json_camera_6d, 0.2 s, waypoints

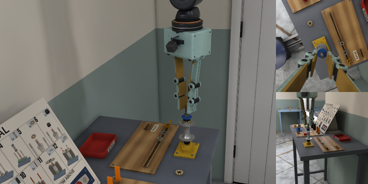R 154 37 1060, 5 92 38, -62 -27 74, 28. Camera 612, -6 -93 -37
{"arm": {"position": [0.154, 0.037, 1.060], "rotation": [-0.782, 0.275, -0.559, -0.621, -0.270, 0.736], "gripper": 0.028}}

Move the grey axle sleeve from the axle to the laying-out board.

{"arm": {"position": [0.155, 0.053, 1.067], "rotation": [-0.809, 0.262, -0.525, -0.585, -0.273, 0.764], "gripper": 0.028}}
